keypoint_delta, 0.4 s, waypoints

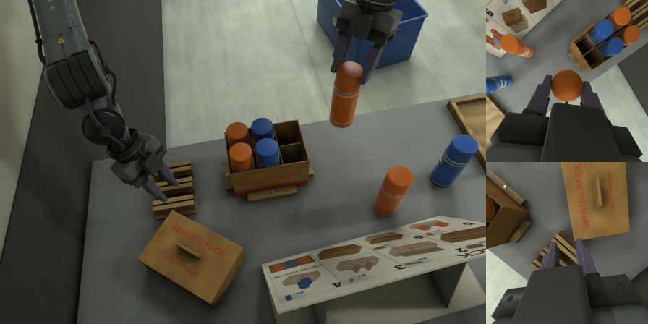R -235 674 371, 30 94 -17, -50 0 -86, 30. L 156 528 529, -22 93 -29, -80 0 61, 50. Base. Camera 819, -9 84 53, 99 10 0

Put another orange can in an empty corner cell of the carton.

R500500499 L394509442507499492491498504 B500500500
